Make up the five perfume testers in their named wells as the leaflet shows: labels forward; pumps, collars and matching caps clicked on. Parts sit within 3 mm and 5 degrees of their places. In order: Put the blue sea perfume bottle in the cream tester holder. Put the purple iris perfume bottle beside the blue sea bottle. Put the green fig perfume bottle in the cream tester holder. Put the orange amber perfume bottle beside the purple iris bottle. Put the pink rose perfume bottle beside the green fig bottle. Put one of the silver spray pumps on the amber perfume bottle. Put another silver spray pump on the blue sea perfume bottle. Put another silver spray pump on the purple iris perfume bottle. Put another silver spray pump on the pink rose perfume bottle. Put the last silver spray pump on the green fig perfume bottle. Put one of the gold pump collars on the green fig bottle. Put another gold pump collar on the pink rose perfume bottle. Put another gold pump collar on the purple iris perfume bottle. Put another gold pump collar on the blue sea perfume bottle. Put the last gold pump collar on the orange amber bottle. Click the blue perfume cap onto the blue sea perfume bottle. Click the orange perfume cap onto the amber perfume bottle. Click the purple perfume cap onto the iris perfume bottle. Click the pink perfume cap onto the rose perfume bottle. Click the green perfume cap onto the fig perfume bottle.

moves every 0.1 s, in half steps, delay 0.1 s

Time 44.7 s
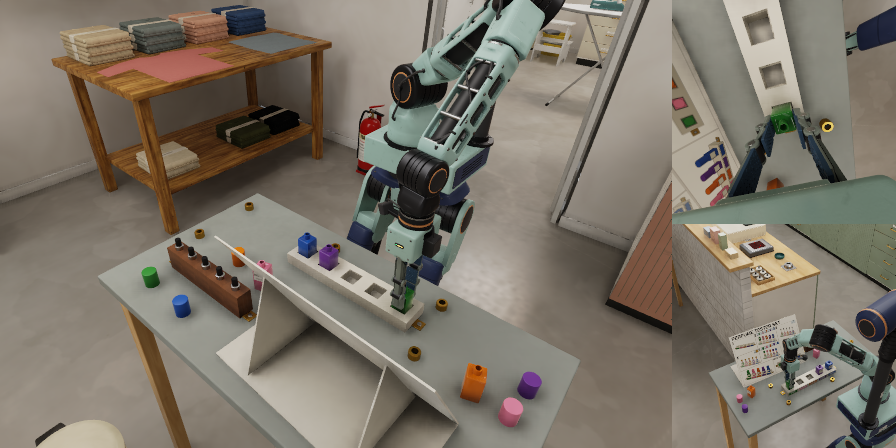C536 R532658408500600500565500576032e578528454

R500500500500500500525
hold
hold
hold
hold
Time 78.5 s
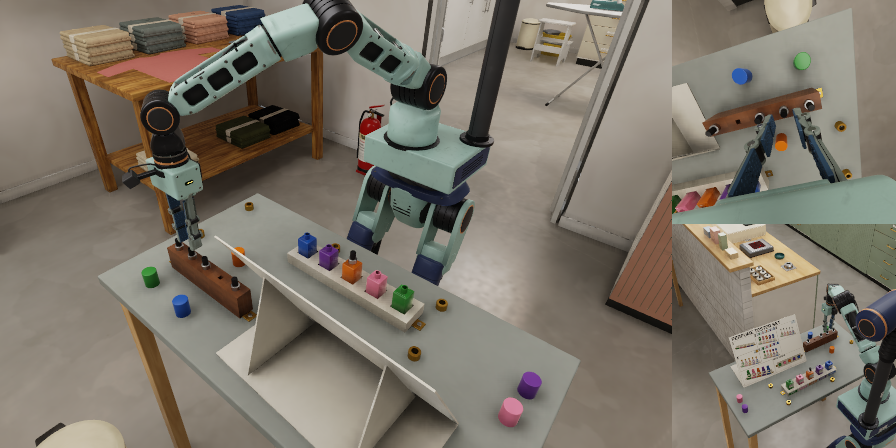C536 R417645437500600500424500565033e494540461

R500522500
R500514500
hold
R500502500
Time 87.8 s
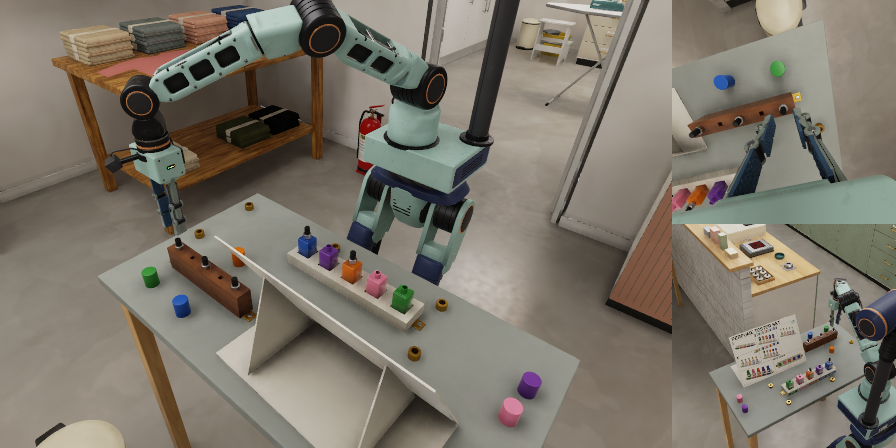C536 R407641446501600500424500565033e487542467

R500508498
hold
hold
hold
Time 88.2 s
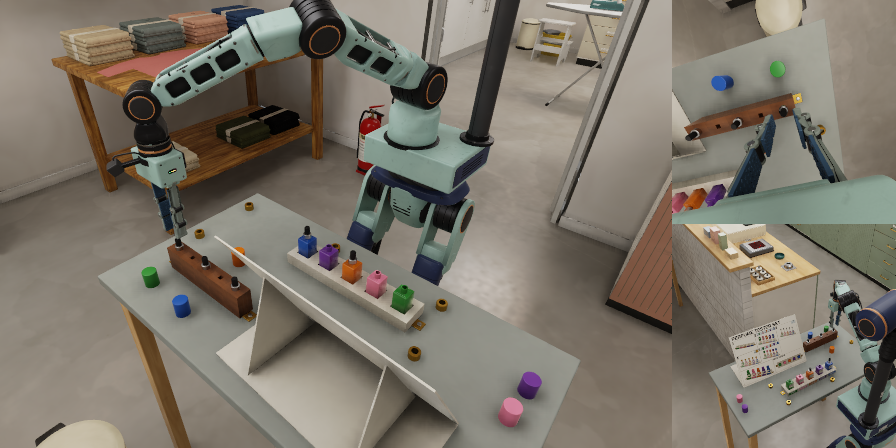C536 R407643445500600500424500565033e487542466

R502510500
R502524500
R502532500
R500532500
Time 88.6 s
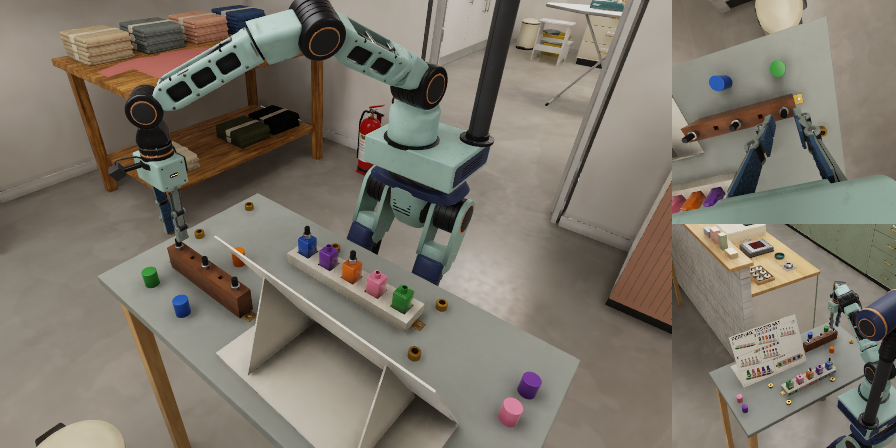C536 R407646445500600500424500565033e487543466

R500524500
R500514500
R500506500
hold
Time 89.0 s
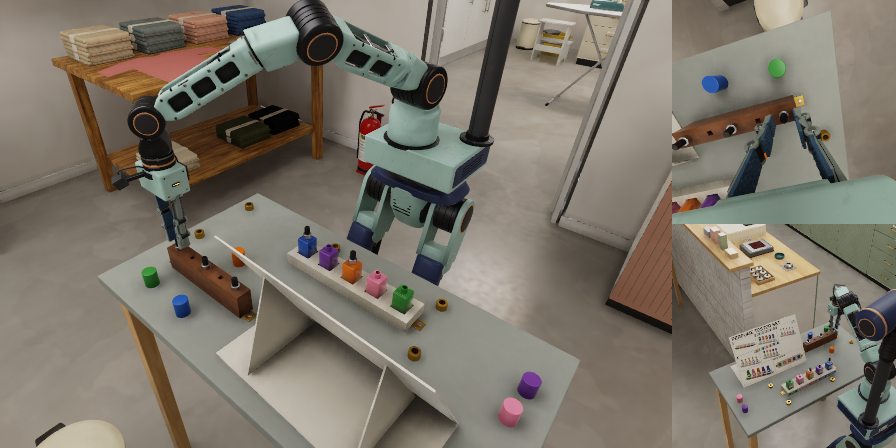C536 R407650445500600500424500565033e486545465

hold
hold
R500500500500498500466
hold
hold
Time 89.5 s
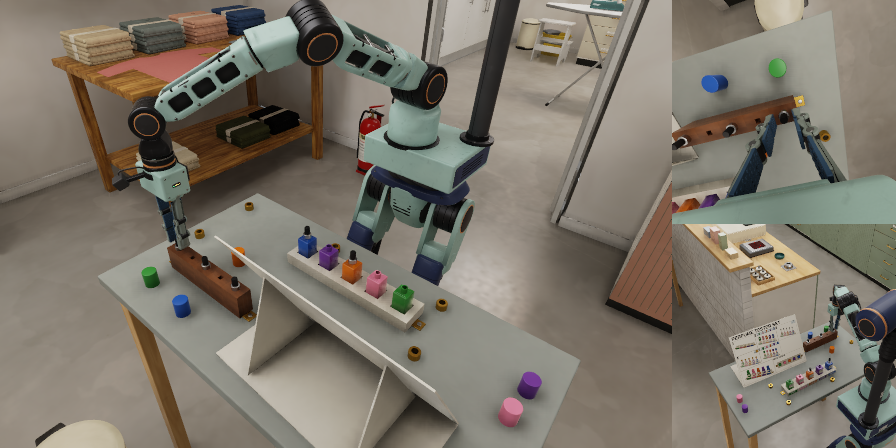C536 R407651445500600500424500565026e486546465

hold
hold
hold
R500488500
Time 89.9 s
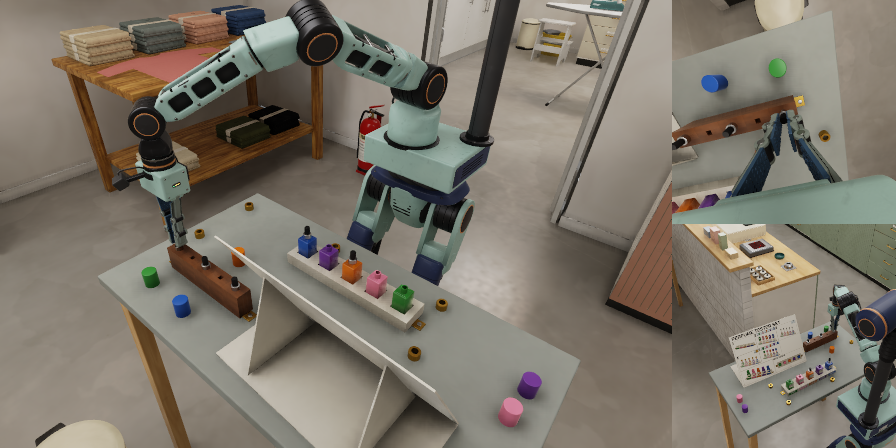C536 R407651445500600500424500565011e486546465

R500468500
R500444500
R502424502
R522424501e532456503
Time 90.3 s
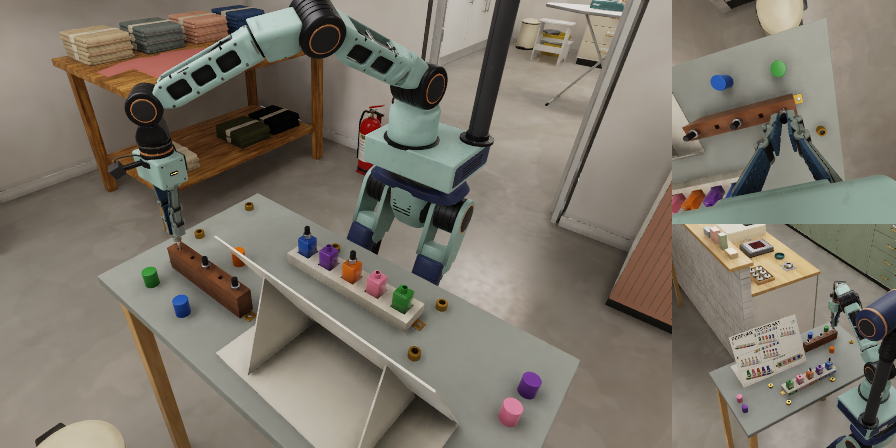C536 R407642445500600500424500565012e487542466

R560442498e556438496
R591466497e575428495
R605480498
R607488498
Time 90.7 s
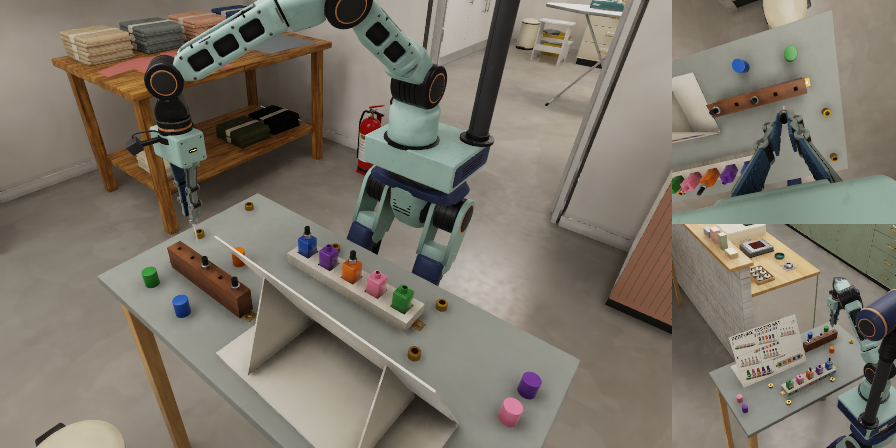C536 R422631445499600499424500565012e498529467

R605490498
R607490498
R607490498
R609490498
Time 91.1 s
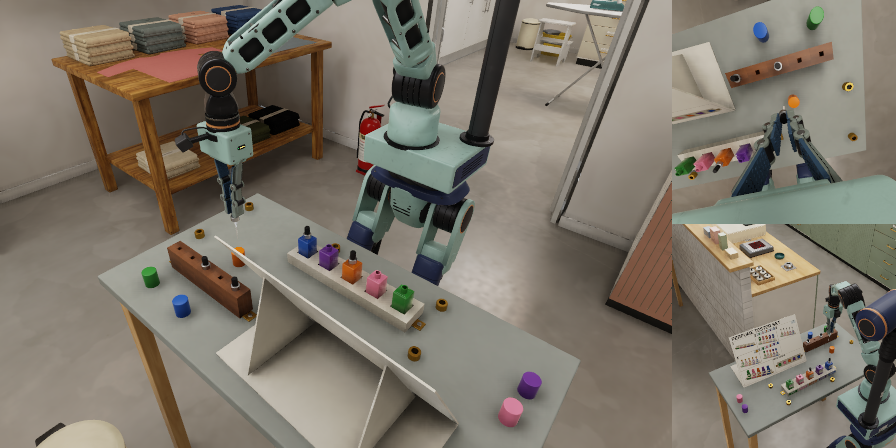C536 R442629444499600499424500565011e515515469

R607490498
R607490498
R607490496
R607490496e557472539
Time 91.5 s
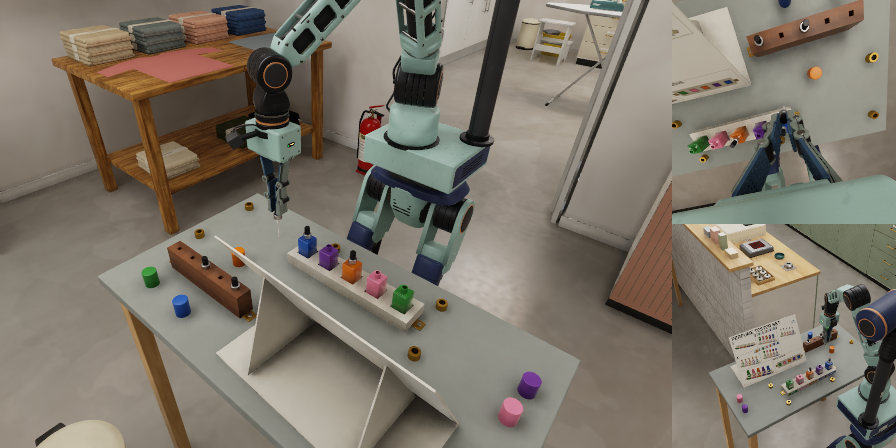C536 R468627443499600499424500565011e530506477

R607492498
R594500500
R570510498
R544520497
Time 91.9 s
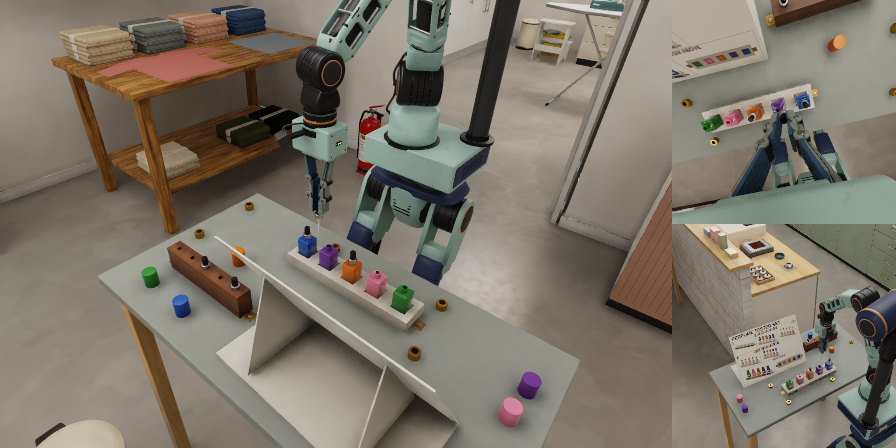C536 R488625443499600500424499565011e541500486

R518522500
R504520501
R500512500
R500506500
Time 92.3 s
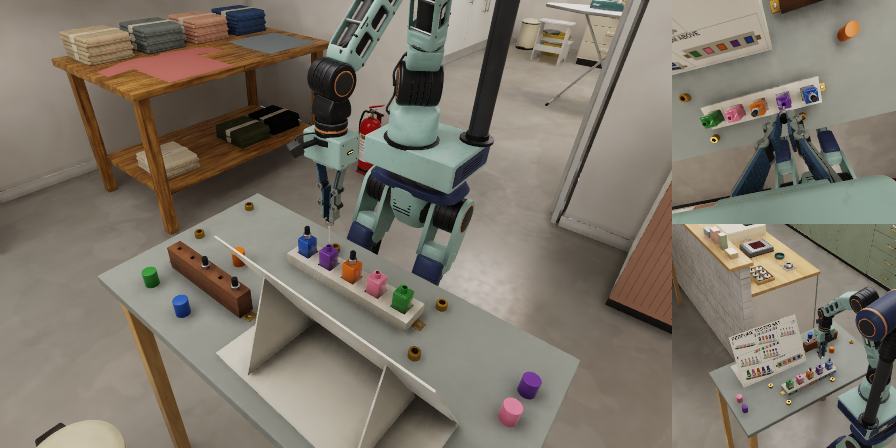C536 R494630442500600500424500565011e542500486

R500502500
hold
hold
R498508500
R498518500
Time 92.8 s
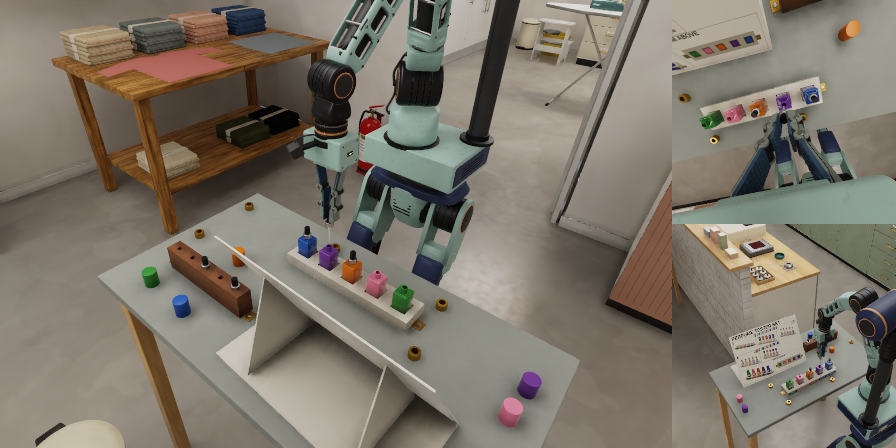C536 R494631442500600500424500565011e542500485

R498534500
R500544500
R500546500
R500540500
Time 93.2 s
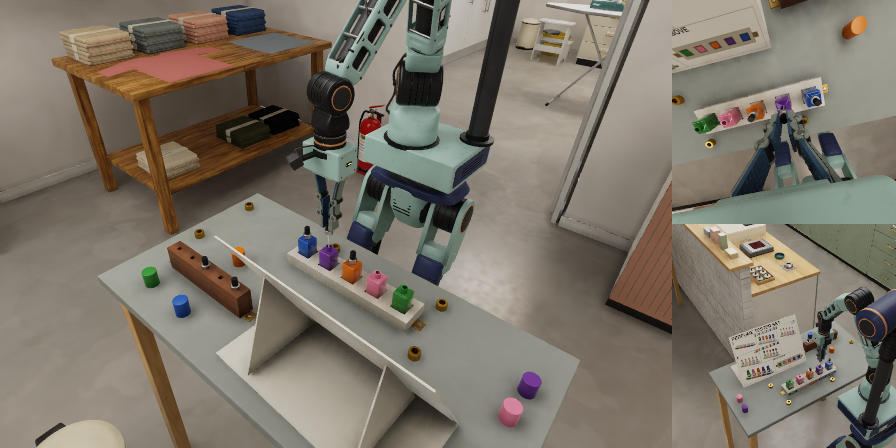C536 R494637442500600500424500565011e540503480

R500528500
R500516500
hold
hold
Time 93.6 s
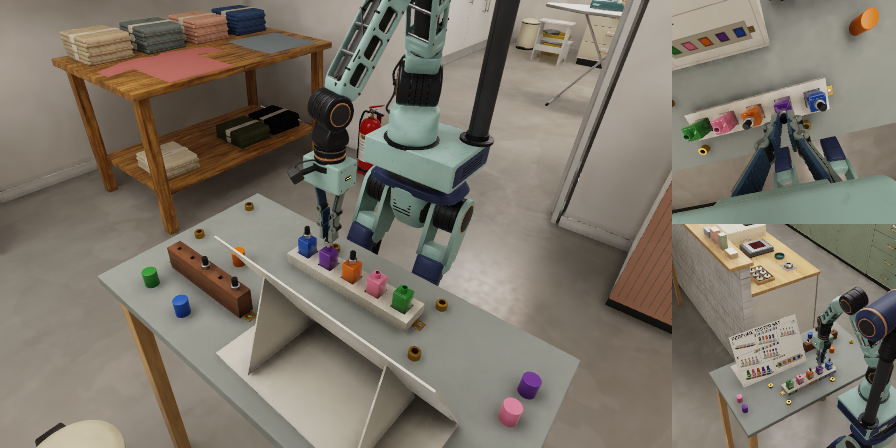C536 R493644442500600500424500565011e538505475

hold
R500502500
R500506498
R502510498
R500512498
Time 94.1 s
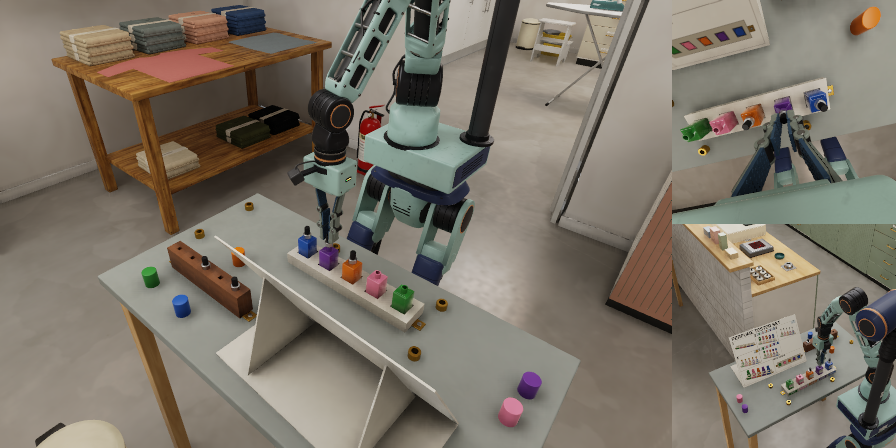C536 R494645442500600500424500565011e538506474

R500510500
R500510500
R500510500
R500510500
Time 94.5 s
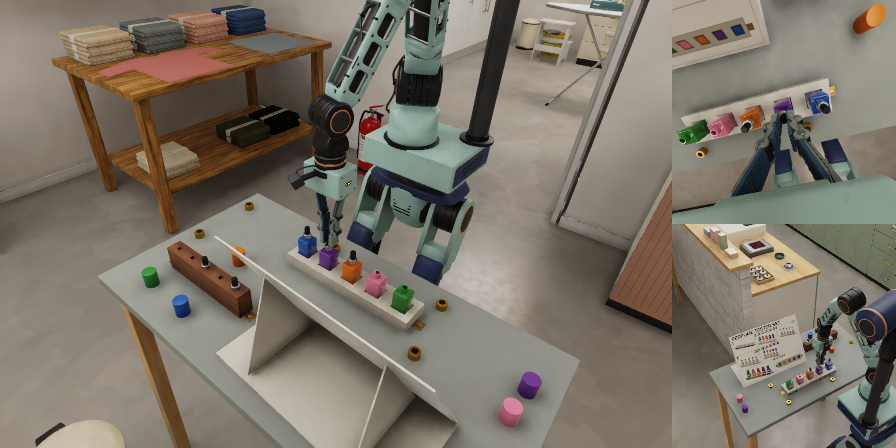C536 R494647442500600500424500565011e537507473

R500514500
R500518500
R500522500
R498502498
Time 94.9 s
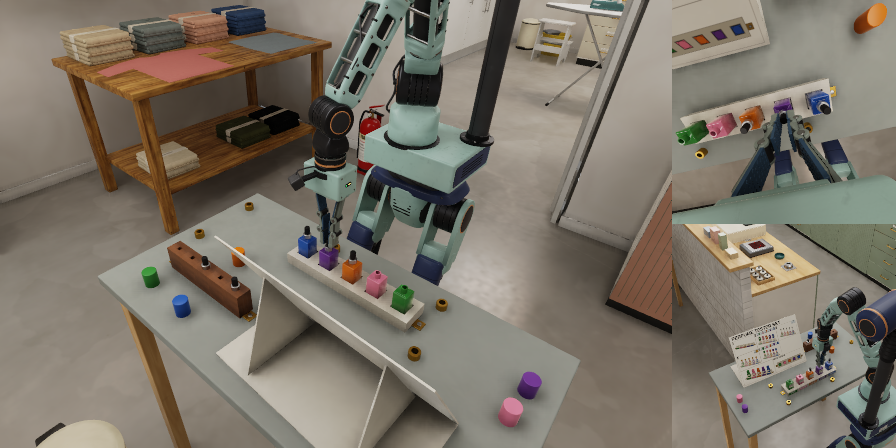C536 R494647442500600500424500565011e537507472

R500500500
R500500500
hold
hold
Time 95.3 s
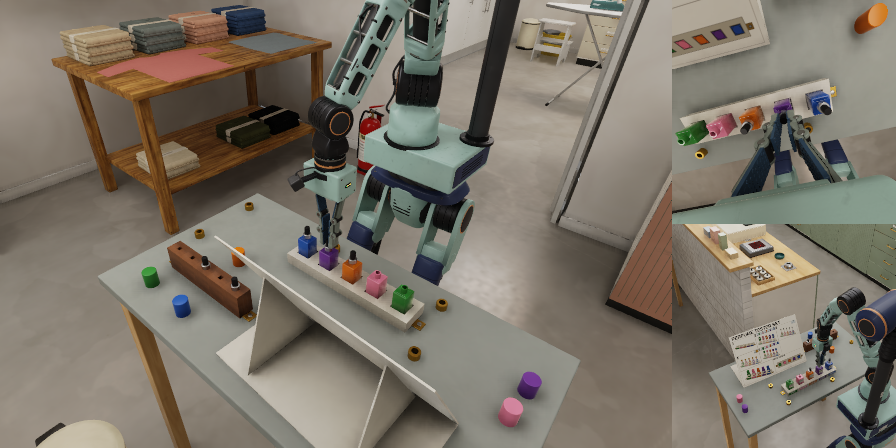C536 R494648442500600500424500565011e537507472

hold
R500500500500500500522
hold
hold
hold
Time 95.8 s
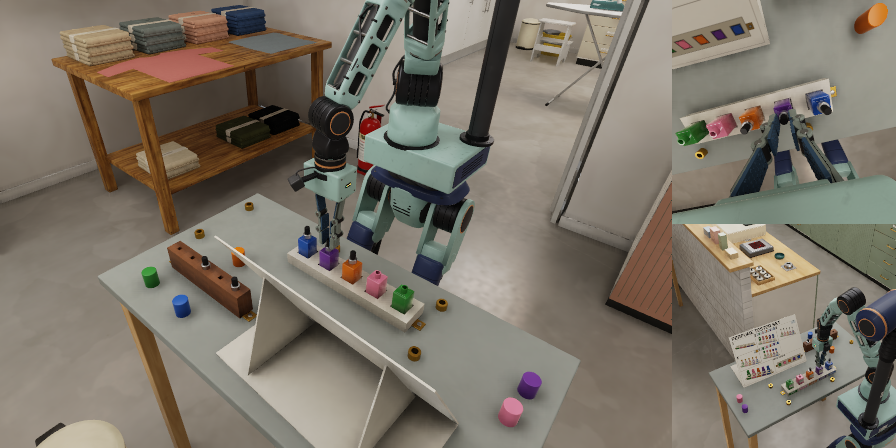C536 R494648442500600500424500565024e537507472

hold
R502488500
R500468500
R480460498
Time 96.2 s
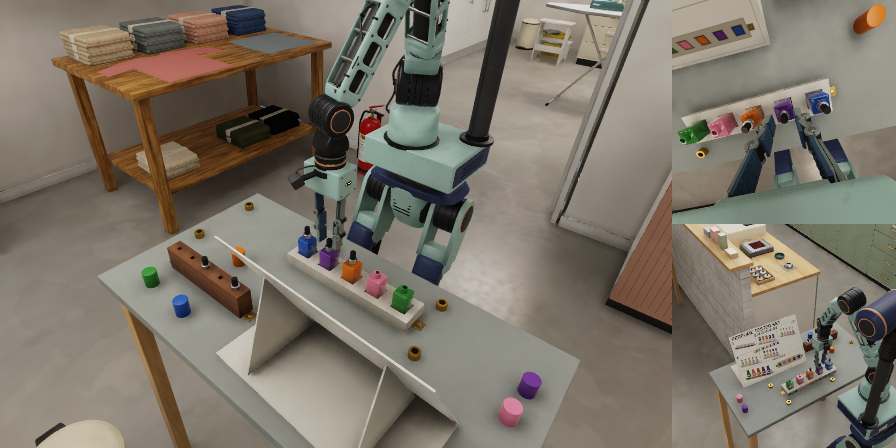C536 R494647442500600500424500565033e537506473

R449466489
R422478483
R408490481
R402496479
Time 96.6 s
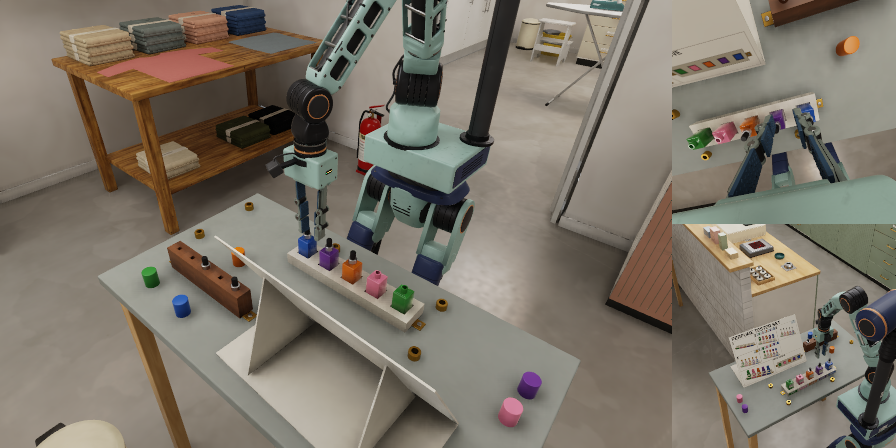C536 R484639440500600500424500565033e535506475

R400496479
R400494481
R400494481
R402496479
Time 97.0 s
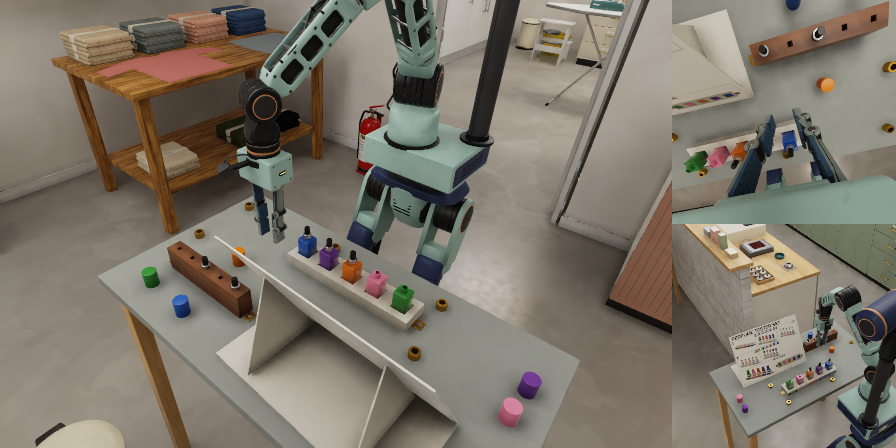C536 R462638436501600500424500565033e523513468

R402496479e449546473
R402496481
R402498481
R415506484
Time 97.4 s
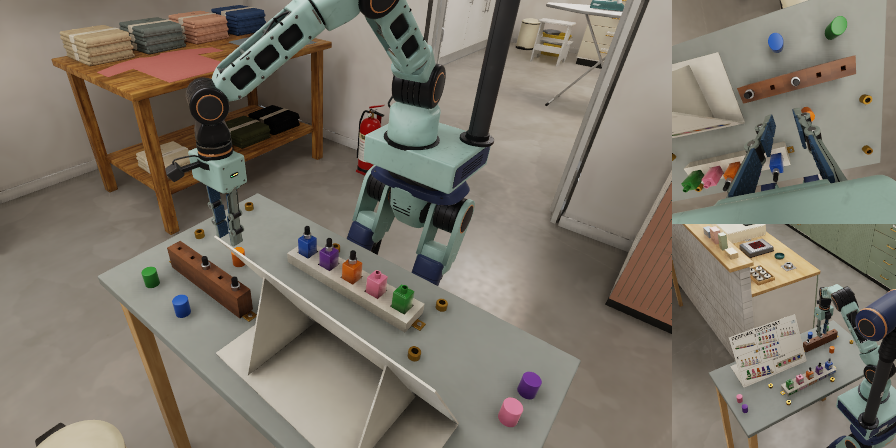C536 R438637432501600501424500564033e511524462

R439518487
R465524491
R486524497
R498516500
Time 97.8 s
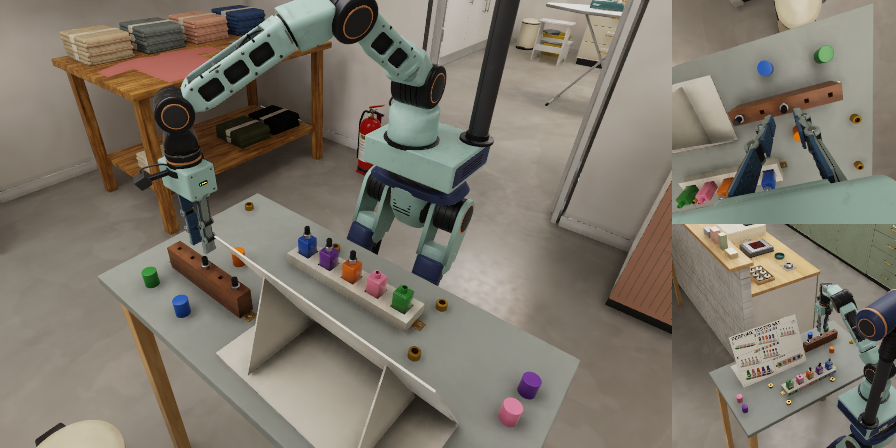C536 R426641429501600500424500565033e500534460

R502510500
R500506498
hold
hold
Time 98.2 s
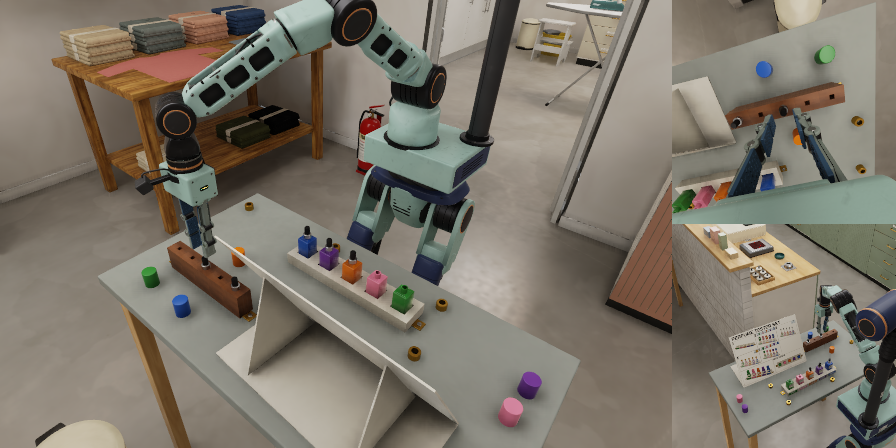C536 R426643429500600500424500565033e500535460

hold
R500510500
R500524500
R500532500
R500532500
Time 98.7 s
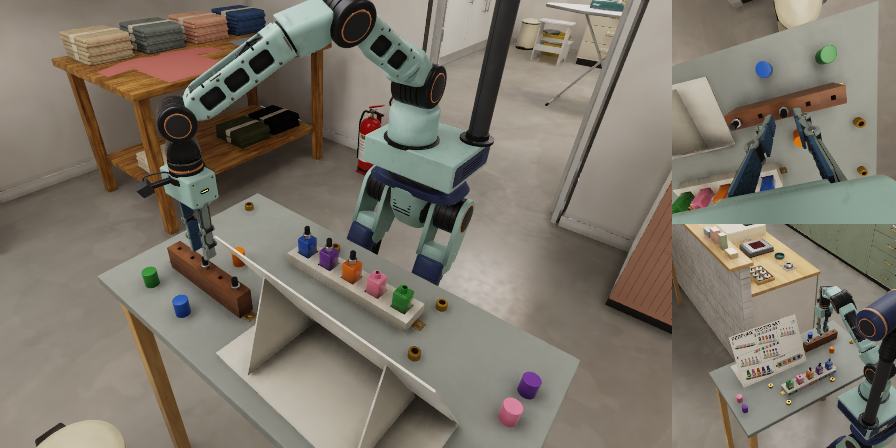C536 R426645429500600500424500565034e499536459

R500524500
R500514500
R500506500
hold
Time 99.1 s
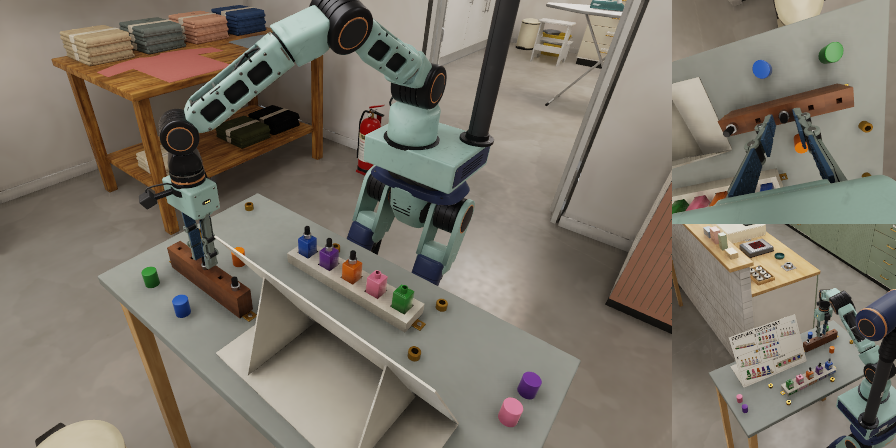C536 R426650429500600500424500564033e498538458

hold
hold
R500500500500500500466
hold
hold
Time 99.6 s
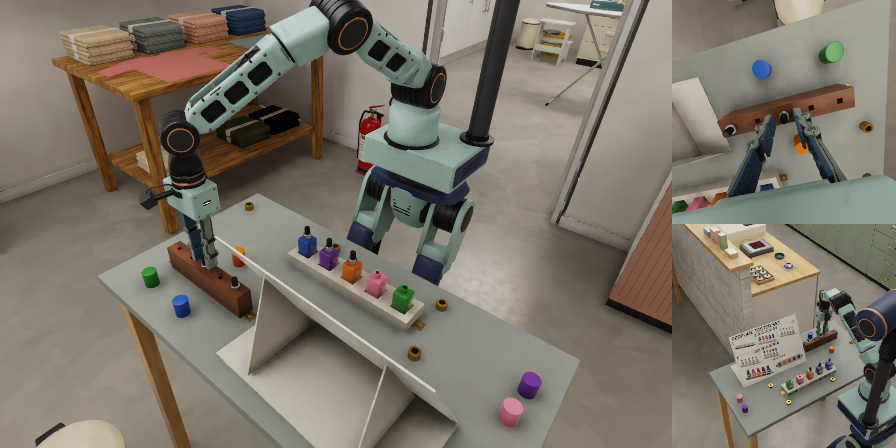C536 R426651429500600500424500565031e498538458

hold
hold
hold
R500488500
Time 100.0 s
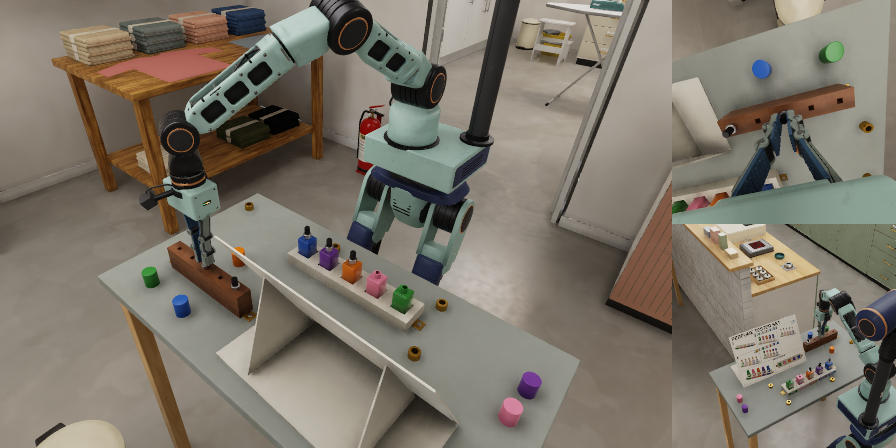C536 R426651429500600500424500565011e498538458

R500470500
R500446500
R500426502
R518426500
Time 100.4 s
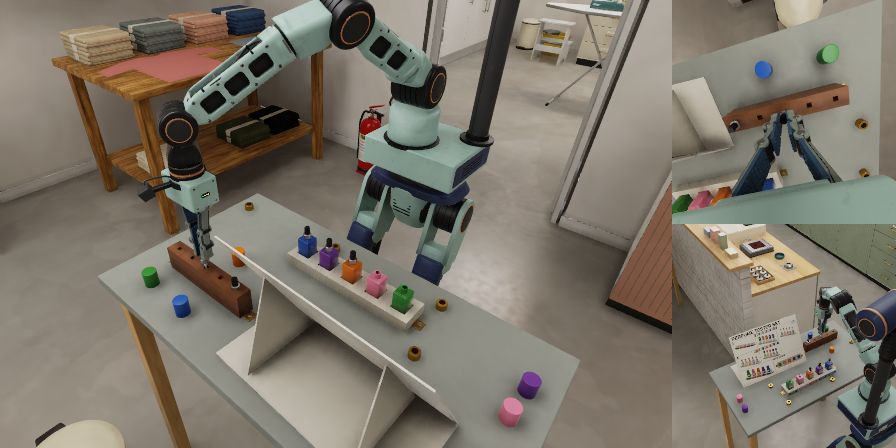C536 R426645429500600500424500565011e499535460

R554442495
R586464492e569446502
R600478493
R602488493
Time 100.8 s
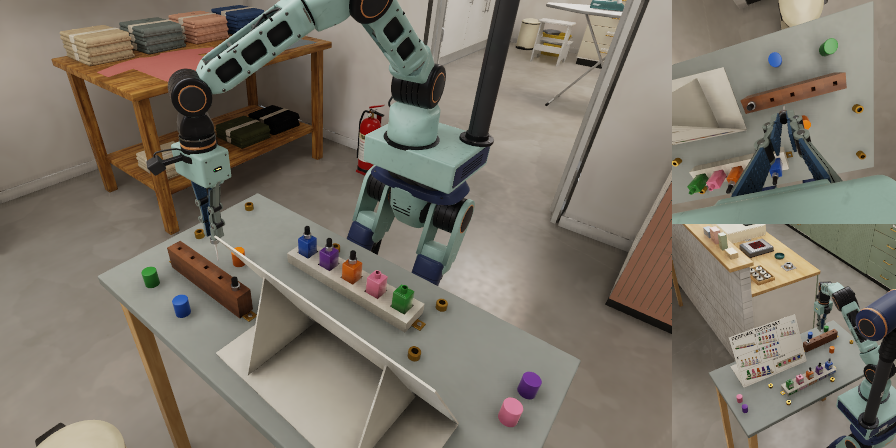C536 R434633429500600499424500565011e509524462

R602492493
R602492491
R602492491
R604490491
